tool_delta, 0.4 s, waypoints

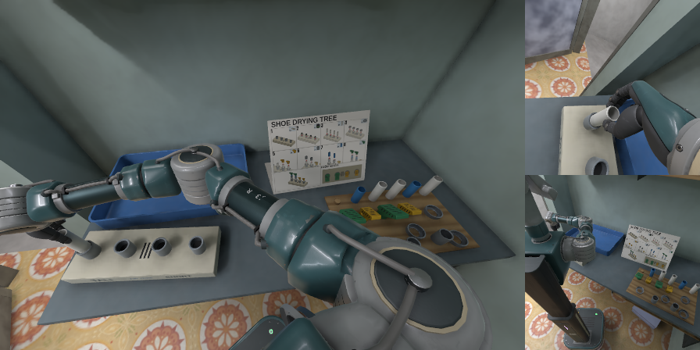R -532 482 213, -2 100 0, -87 -1 50, 23, tips 15 26 124, 23 64 125, 6 65 125, -10 43 57, -22 42 51. Base. Head -37 48. Camera 1475, 0 75 67, 100 0 0

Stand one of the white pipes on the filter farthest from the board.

R499499514501500500485t503533487i498483494m500484493r500500499l501499500
